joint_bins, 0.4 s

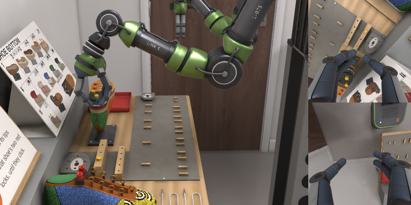R joints 42 -5 132 -30 -98 -142, 306 -490 243, 0 0 -100, 3 100 0, 65, tips 0 -41 145, 12 41 147, -12 40 147. L joints -5 17 101 -18 -84 -153, 602 202 218, -4 -2 -100, 90 43 -4, 15, tips 0 16 146, 12 -16 147, -12 -15 147. Torso joints 780. Base. Camera 424 1307 710, 0 -91 -41, -100 0 -1

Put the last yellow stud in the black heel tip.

128 128 128 128 128 128 131 128 128 128 128 128 128 128 128 128 143 117 98 139 173 119 30 128 128 128 128 128 128 128 128 128 128 128 128 128
